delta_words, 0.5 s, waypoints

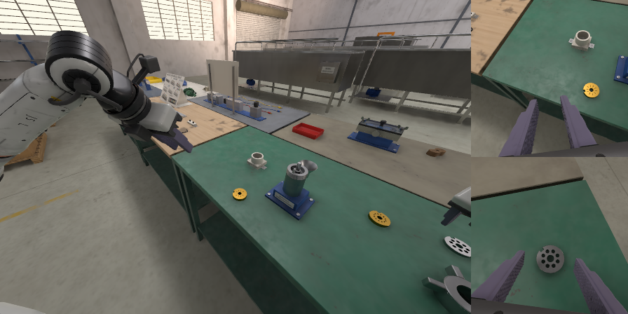R 639 419 228, 49 86 17, 32 1 -95, 82. L -154 228 384, 19 81 56, 95 0 -32, 37. Camera 488, 0 57 82, 100 0 0

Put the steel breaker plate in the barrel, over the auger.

R right 14 down 11 near 1 tipnear 1 cw 8 tipleft 2 L right 0
